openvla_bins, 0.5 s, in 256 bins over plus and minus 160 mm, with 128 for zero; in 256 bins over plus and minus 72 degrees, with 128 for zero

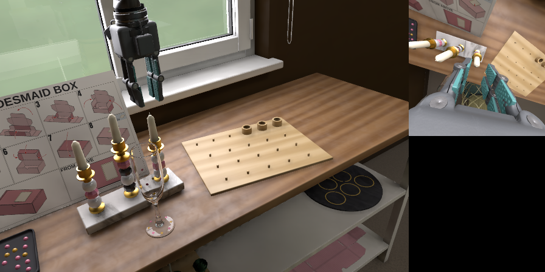R -128 -94 686, 8 86 51, 82 -34 45, 33. Camera 1286, -8 -86 -51

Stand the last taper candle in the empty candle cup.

127 115 120 128 128 128 74
